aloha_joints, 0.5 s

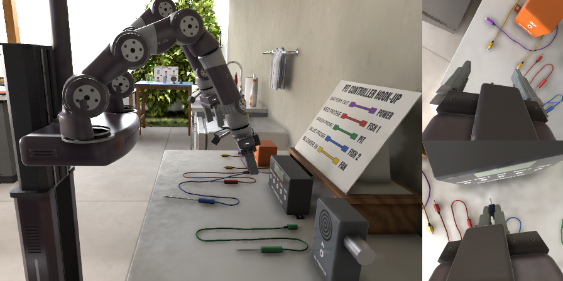R joints -20 45 9 97 -30 13 48, 535 -42 91, 33 0 -94, 0 -100 0, 13. L joints 20 19 16 116 -4 13 6, 437 331 174, 27 12 -96, 38 -92 0, 94. Torso joints 781. Base. Camera 322 -999 444, 7 96 -26, 100 -7 3
[0.353, 0.326, 0.274, 2.017, -0.064, 0.222, 0.099, 1.00, -0.348, 0.785, 0.159, 1.685, -0.524, 0.222, 0.844, 0.14, 0.781, 0.000, 0.000, 0.000]

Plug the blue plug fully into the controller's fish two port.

[0.352, 0.327, 0.273, 2.016, -0.066, 0.223, 0.101, 1.00, -0.312, 0.808, 0.154, 1.676, -0.507, 0.205, 0.794, 0.00, 0.781, 0.000, 0.000, 0.000]
